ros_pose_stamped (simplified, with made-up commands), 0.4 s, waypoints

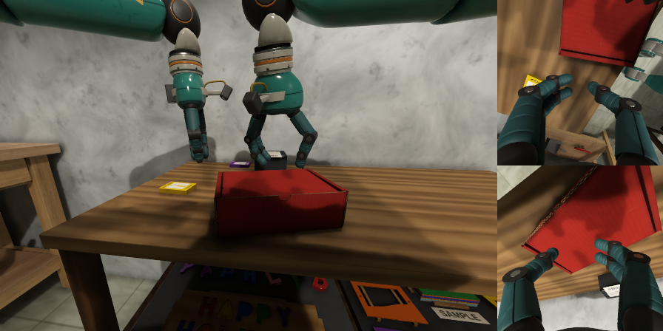R 521 -34 126, 24 -12 -96, 45 89 0, 54, tips 0 -42 146, 12 29 147, -12 30 147. L 538 129 131, -1 -8 -100, -95 -30 3, 22, tips 0 20 146, 12 -19 147, -12 -19 147. Base. Head 3 14. Camera 193 6 195, 97 6 -25, 6 -100 0
right_pose: {position: {x: 0.5209, y: -0.0337, z: 0.1259}, orientation: {x: 0.229, y: 0.964, z: -0.032, w: 0.130}}
right_gripper: {position: 0.0539}
right_thumb: {thumb_x: 0.0000, thumb_y: -0.0416, thumb_z: 0.1455}
right_index: {index_x: 0.0115, index_y: 0.0290, index_z: 0.1467}
right_middle: {middle_x: -0.0115, middle_y: 0.0299, middle_z: 0.1468}
left_pose: {position: {x: 0.5379, y: 0.1295, z: 0.1313}, orientation: {x: 0.805, y: -0.593, z: 0.020, w: 0.035}}
left_gripper: {position: 0.0218}
left_thumb: {thumb_x: 0.0000, thumb_y: 0.0199, thumb_z: 0.1457}
left_index: {index_x: 0.0115, index_y: -0.0192, index_z: 0.1466}
left_middle: {middle_x: -0.0115, middle_y: -0.0190, middle_z: 0.1466}
base: {forward: 0.0000, left: 0.0000, turn_left: 0.000}
head: {pan: 0.058, tilt: 0.253}

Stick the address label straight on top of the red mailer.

right_pose: {position: {x: 0.5908, y: -0.0341, z: 0.1334}, orientation: {x: 0.367, y: 0.894, z: 0.045, w: 0.252}}
right_gripper: {position: 0.0320}
right_thumb: {thumb_x: 0.0000, thumb_y: -0.0267, thumb_z: 0.1436}
right_index: {index_x: 0.0115, index_y: 0.0195, index_z: 0.1447}
right_middle: {middle_x: -0.0115, middle_y: 0.0203, middle_z: 0.1448}
left_pose: {position: {x: 0.5201, y: 0.1517, z: 0.1346}, orientation: {x: 0.771, y: -0.637, z: -0.011, w: 0.015}}
left_gripper: {position: 0.0217}
left_thumb: {thumb_x: 0.0000, thumb_y: 0.0195, thumb_z: 0.1452}
left_index: {index_x: 0.0115, index_y: -0.0190, index_z: 0.1467}
left_middle: {middle_x: -0.0115, middle_y: -0.0192, middle_z: 0.1470}
base: {forward: 0.0001, left: 0.0000, turn_left: 0.000}
